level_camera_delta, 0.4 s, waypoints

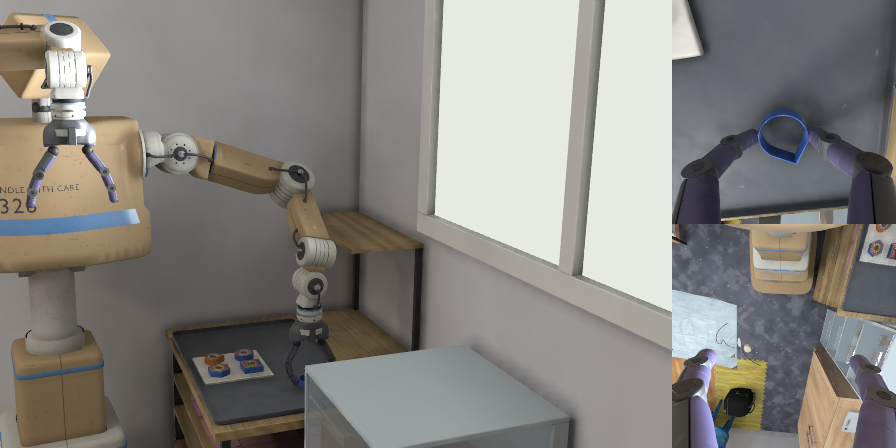R -487 268 1426, 0 100 0, 90 0 43, 126, tips 0 -74 146, 0 74 147. L -55 752 1728, 0 100 0, 97 0 26, 45, tips 0 30 146, 0 -31 147. Base. Camera 781, 0 21 98, 100 -1 0

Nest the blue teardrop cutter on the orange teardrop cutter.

R500500500500500500500 L470465516500481500484t500490498i500514496 B500500500
